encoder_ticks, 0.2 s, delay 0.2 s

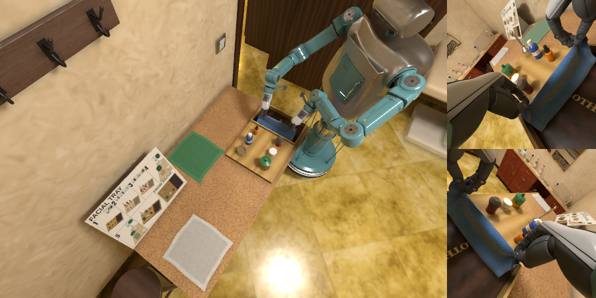R joints 46 12 -44 75 46 -64 -18, 539 -32 108, 0 0 -100, 59 81 0, 0, tips 19 43 123, 21 57 126, 5 51 123. L joints 70 25 -101 114 30 -101 122, 409 108 113, 0 1 -100, -87 -49 0, 0, tips 14 -45 122, 22 -54 125, 2 -51 123. Torso joints 390. Base. Camera 993 707 1223, -12 -45 -89, -97 25 1
2567,2183,1547,2900,2573,1320,1848,0,19,43,123,21,57,126,5,51,123,2840,2332,902,3343,2390,894,3438,0,14,-45,122,22,-54,125,2,-51,123,390,0,0,2048

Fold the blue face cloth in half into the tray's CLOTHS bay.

2530,2211,1549,2937,2571,1331,1846,0,20,75,104,19,31,112,5,43,119,2811,2302,888,3329,2366,883,3462,0,20,-76,104,19,-30,112,4,-42,118,390,0,0,2048
